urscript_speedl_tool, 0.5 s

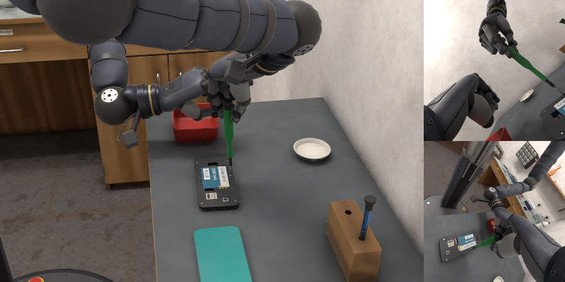R 28 474 787, 3 99 14, -74 -7 67, 0, tips 12 40 123, 17 64 126, 7 45 63, -10 43 56, -21 37 54. L 35 528 903, 86 49 15, -51 86 8, 0, tips 21 -44 81, 17 -48 124, 6 -44 74, -10 -40 66, -23 -38 60. Base. Camera 1489, 0 56 83, 100 1 0

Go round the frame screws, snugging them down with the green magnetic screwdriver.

speedl(in_tool([0.000, 0.001, 0.000, 0.04, -0.01, 0.24]), a=5) # right
rq_move(255) # right
set_thumb([0.000, 0.000, 0.000]) # right
set_index([0.000, 0.000, 0.000]) # right
set_middle([0.000, 0.000, 0.000]) # right
set_ring([0.000, 0.000, 0.000]) # right
set_little([0.000, 0.000, 0.000]) # right
speedl(in_tool([0.000, 0.000, 0.000, 0.00, 0.00, 0.00]), a=5) # left
rq_move(255) # left
set_thumb([0.000, 0.000, 0.000]) # left
set_index([0.000, 0.000, 0.000]) # left
set_middle([0.000, 0.000, 0.000]) # left
set_ring([0.000, 0.000, 0.000]) # left
set_little([0.000, 0.000, 0.000]) # left
set_base([0.000, 0.000, 0.000])
